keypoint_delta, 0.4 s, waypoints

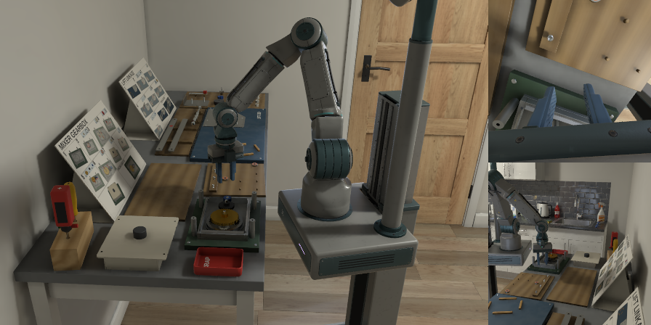R -55 759 1452, 0 100 -1, 90 0 43, 36. Base. Camera 842, 0 44 90, 100 -1 0

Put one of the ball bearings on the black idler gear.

R494512588516499482484499522 B500500500
